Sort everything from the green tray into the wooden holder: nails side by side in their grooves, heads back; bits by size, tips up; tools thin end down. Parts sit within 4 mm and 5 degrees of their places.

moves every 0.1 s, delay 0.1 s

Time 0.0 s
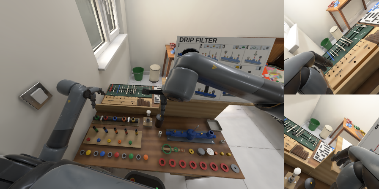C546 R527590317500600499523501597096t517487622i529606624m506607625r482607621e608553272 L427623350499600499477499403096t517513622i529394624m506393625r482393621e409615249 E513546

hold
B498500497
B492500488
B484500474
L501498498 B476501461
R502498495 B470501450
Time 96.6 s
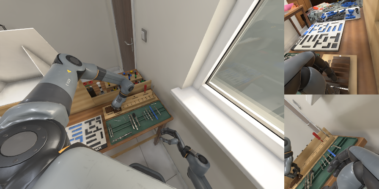C548 R533654296405518526529517594031t517523623i526570625m506570624r485570621e576615177 L449658355478594526551489585004t517468624i525439625m506456575r487460567e431551322 E520548

L512485474500496496500
L517487463501494494500
L520489456502492492500e483485492
L522492451502491491500e483487491
L523494450502490490500e484491491
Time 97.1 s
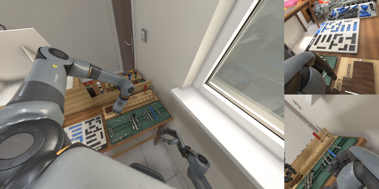C548 R533654296405517526529517594031t517523623i526570625m506570624r485570621e576615178 L456652340484595526543483589009t517471624i525436625m506456575r487460567e424544319 E520548

L523497449502490490500
L523499450503490489500
L521502451503490489500
L520504455502490490500
L516506464502492491500
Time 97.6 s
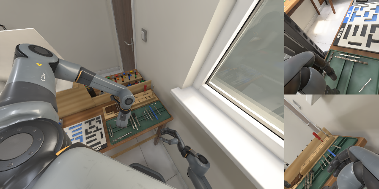C548 R533654296405517526529517594031t517523623i526570625m506570624r485570621e576615178 L468650315495595530524472593009t517471624i525436625m506456575r487460567e416541315 E520548

L512507473502494493500
L507507483501496496500
L503506491
L501504497
hold
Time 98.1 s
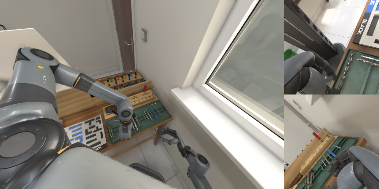C548 R533654296405518526529517594031t517523623i526570625m506570624r485570621e576615178 L475653300503594533509466594009t517471624i525436625m506456575r487460567e415543314 E520548

L500500500
hold
L500501500
L499506500500500499500
L499512500
L499514500
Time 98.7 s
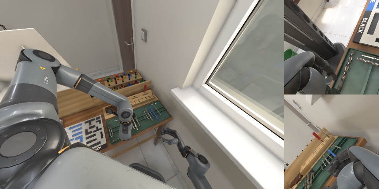C548 R533654296405518526529517594031t517523623i526570625m506570624r485570621e576615178 L475655299504594533509467594009t517471624i525436625m506456575r487460567e416544315 E520548

L499514500
L499510500
L500506500
L500503501e503499502
L499501503
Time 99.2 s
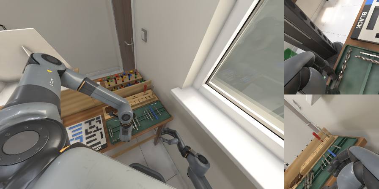C548 R533654296405518526529517594031t517523623i526570625m506570624r485570621e576615178 L475661299504594533509467594009t517471624i525436625m506456575r487460567e417548316 E520548

L498499505
L497499506
L497500506
L497500506
L497500505
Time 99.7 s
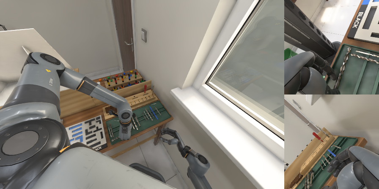C548 R533654296405518526529517594031t517523623i526570625m506570624r485570621e576615178 L473661302504594533509467594009t517471624i525436625m506456575r487460567e417547316 E520548

L498500504
L499500502
L499500501
hold
hold
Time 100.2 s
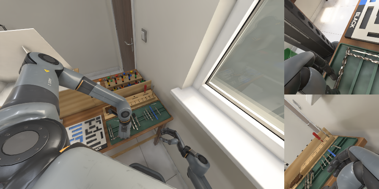C548 R533654296405518526529517594031t517523623i526570625m506570624r485570621e576615178 L472661304504594533509467594009t517471624i525436625m506456575r487460567e416547315 E520548

hold
hold
L500493500
L499486500500501500500
L496482499500508500500
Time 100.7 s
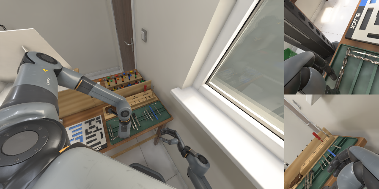C548 R533654296405518526529517594031t517523623i526570625m506570624r485570621e576615177 L472659304504594533509467594009t517471624i525436625m506456575r487460567e415547315 E520548

L494481497500516500500
L492483496500524500500
L491486497500530500500
L490489497500533500500
L490492497500534501500e501490499
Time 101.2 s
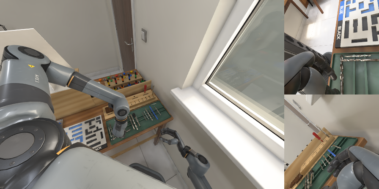C548 R533654296405517526529517594031t517523623i526570625m506570624r485570621e576615178 L469650302518594529545466582009t517471624i525436625m506456575r487460567e411540311 E520548

L491494497501534501500e502489500
L492495498501534500500
L491496498500534500500
L491498497500533501500
L492500498500533501500
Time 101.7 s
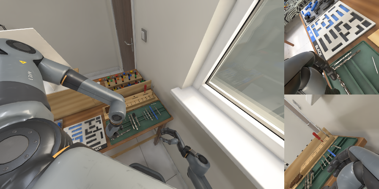C548 R533653296405517526529517594031t517523623i526570625m506570624r485570621e576615178 L464647300532594512586466538009t517471624i525436625m506456575r487460567e410536310 E520548

L492501498500534500500
L493503498500534500500
L493504498500533500500e493501494
L494506498501532500500
L495508498501530500500e494504496
